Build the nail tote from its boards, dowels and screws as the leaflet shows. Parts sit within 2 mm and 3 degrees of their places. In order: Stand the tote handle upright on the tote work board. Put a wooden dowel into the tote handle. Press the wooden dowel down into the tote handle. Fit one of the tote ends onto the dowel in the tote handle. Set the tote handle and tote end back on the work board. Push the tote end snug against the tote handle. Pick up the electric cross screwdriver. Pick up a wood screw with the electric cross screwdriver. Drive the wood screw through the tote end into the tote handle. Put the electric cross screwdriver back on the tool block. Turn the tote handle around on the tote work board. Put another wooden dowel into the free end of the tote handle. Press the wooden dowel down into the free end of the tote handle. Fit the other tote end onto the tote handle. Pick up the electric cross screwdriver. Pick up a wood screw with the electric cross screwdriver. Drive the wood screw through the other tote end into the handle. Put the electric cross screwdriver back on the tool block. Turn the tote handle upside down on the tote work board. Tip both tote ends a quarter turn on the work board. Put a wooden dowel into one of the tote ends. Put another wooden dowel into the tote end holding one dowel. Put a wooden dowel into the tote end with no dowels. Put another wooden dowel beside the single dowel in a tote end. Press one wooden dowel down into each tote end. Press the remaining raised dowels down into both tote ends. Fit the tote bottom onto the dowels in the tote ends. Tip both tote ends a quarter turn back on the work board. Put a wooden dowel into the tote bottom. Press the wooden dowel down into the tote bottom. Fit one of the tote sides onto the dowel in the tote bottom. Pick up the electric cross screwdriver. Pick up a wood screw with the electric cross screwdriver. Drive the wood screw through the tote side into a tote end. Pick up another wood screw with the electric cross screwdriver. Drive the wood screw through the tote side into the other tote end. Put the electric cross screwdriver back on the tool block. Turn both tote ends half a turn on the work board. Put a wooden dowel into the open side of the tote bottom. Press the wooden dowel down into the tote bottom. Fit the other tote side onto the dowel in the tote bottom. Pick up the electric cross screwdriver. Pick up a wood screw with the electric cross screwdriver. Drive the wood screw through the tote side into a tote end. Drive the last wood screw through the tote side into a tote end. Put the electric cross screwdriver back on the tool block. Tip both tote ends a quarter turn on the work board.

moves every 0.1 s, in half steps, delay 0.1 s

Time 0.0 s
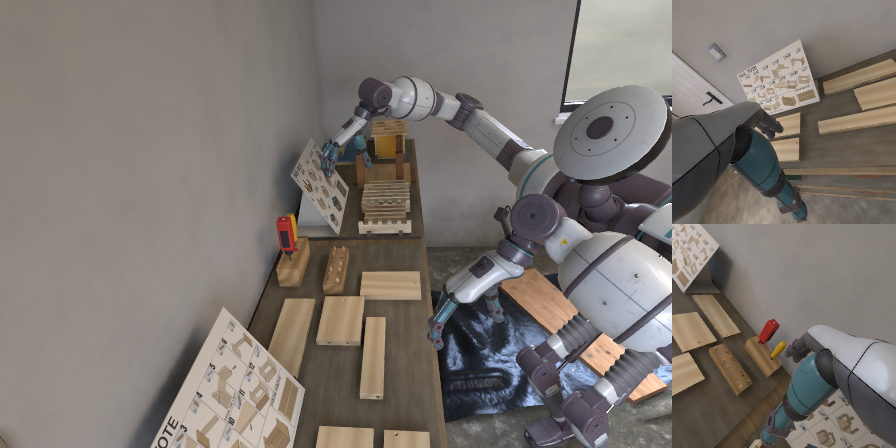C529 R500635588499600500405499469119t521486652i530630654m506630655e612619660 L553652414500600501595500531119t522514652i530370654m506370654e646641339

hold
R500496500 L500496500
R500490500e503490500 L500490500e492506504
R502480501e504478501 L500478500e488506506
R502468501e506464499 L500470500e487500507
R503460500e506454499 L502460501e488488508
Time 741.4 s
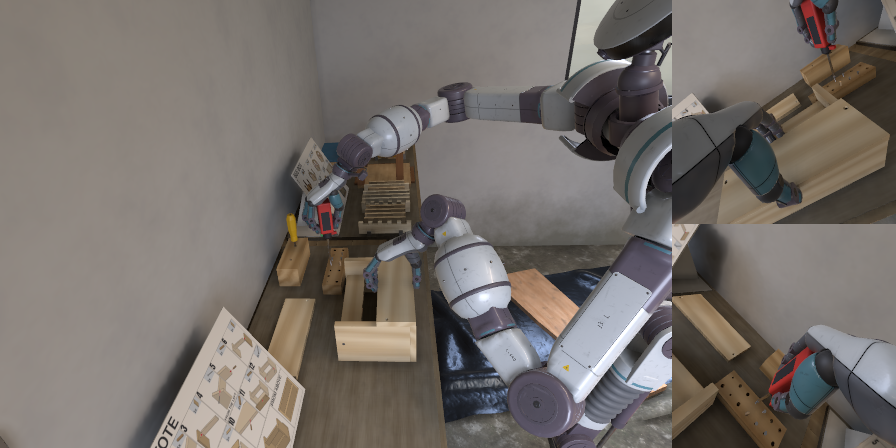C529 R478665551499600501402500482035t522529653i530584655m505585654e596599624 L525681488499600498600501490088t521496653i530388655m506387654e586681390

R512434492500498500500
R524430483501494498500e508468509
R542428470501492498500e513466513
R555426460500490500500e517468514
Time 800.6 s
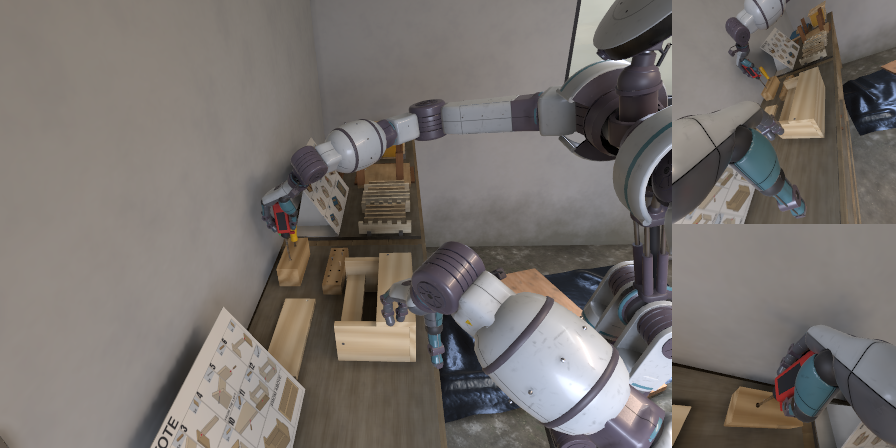C529 R443664550498600508410495542033t503528650i531577653m508588656e568604596 L526653409500600500544500410114t521510653i530375655m506374655e616644321

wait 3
R500498500
R500500500
hold
R501502498
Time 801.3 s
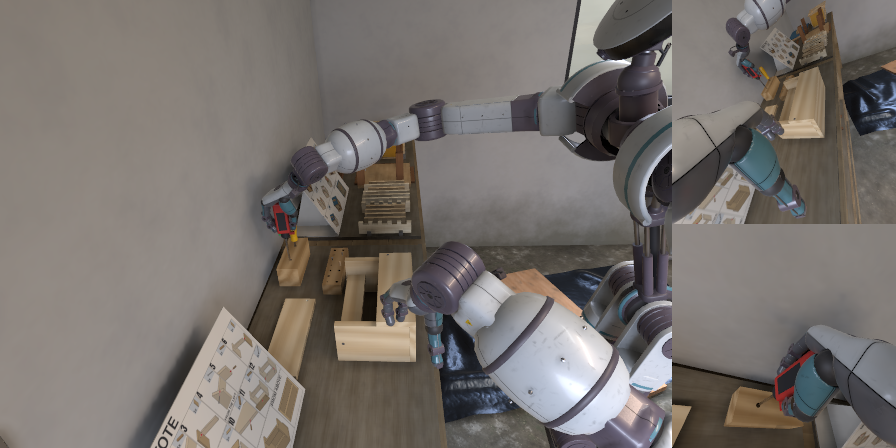C529 R443664550498600508410495542034t504528651i531577653m508588656e568604596 L526653409500600500544500410114t521510653i530375655m506374655e616643321

hold
R500502500
R500502500
hold
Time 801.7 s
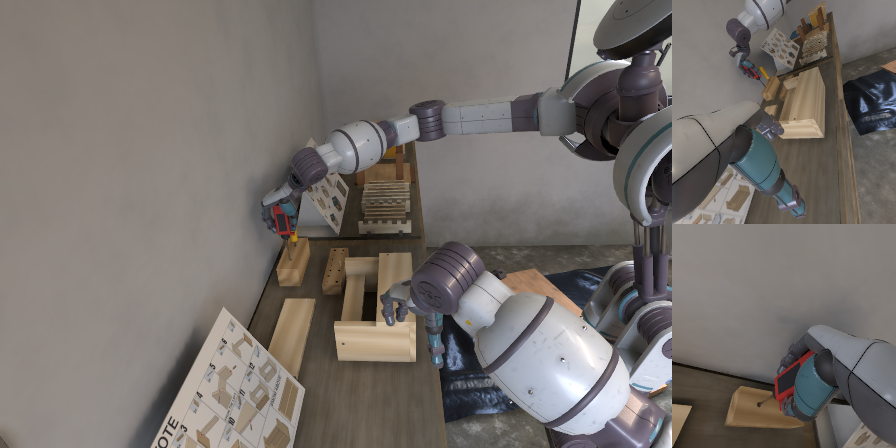C529 R443665550498600508410495542034t504528651i531577653m508588656e568604596 L526653409500600500544500410114t521510653i530375655m506374655e616644321

R500502500
R500502500
hold
hold
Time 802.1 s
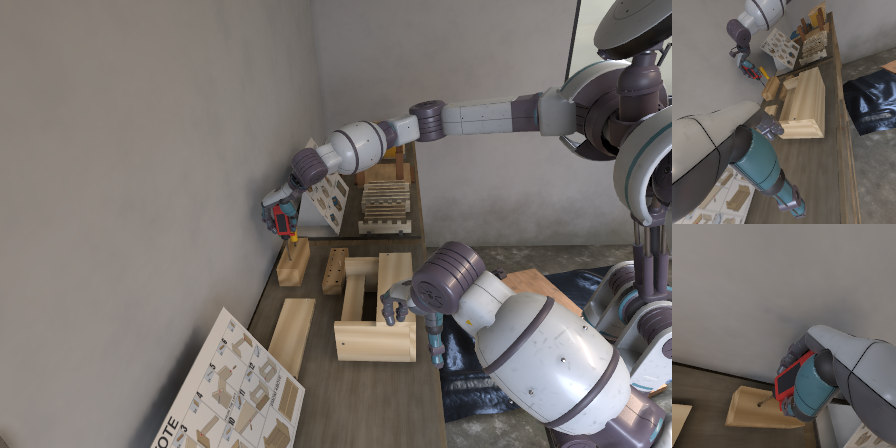C529 R443665550498600507410495542034t504528651i531577653m508588656e568605596 L527653409500600500544500410114t521510653i530375655m506374655e616643321

hold
hold
hold
R500510500
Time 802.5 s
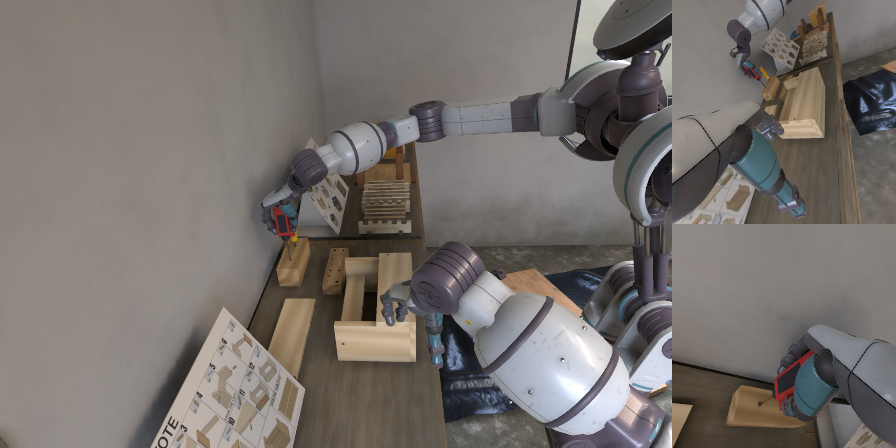C529 R443666550498600507410495542034t504528651i531577653m508588656e568605596 L526653409500600500544500410114t521510653i530375655m506374655e616644321

R500524500
R503540500
R502544501
R500542500
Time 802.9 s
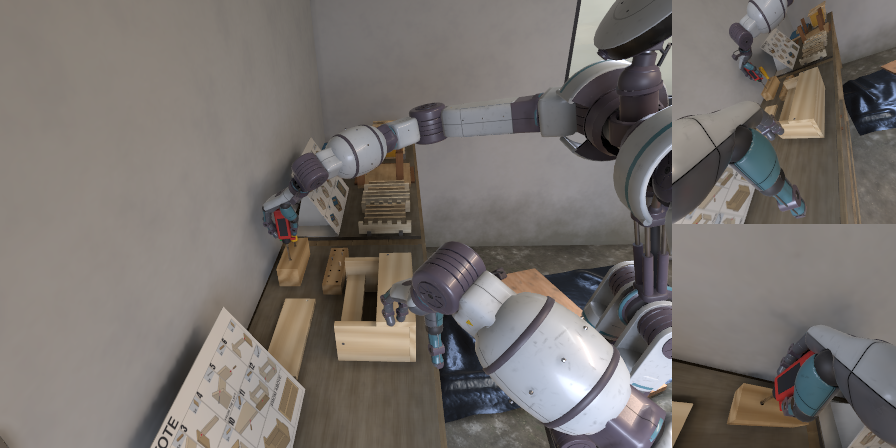C529 R443670550498600507410495542034t504528651i531577653m508588656e568607595 L527653409500600500544500410114t521510653i530375655m506374655e616644321

R501534498
R501526498e500506497
R502516501
R499506502
